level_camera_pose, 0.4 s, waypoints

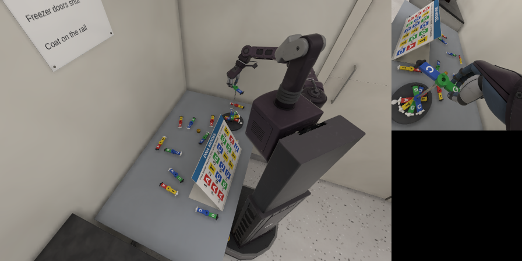R 199 684 951, 0 100 0, -85 0 -53, 14, tips 13 25 104, 20 51 105, 5 51 105, -9 35 47, -18 35 42. Base. Camera 1752, -3 76 65, 100 5 0
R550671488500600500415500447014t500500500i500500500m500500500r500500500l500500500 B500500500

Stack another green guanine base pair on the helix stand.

R550708488500600500414500449000t502518494i498491497m499491496
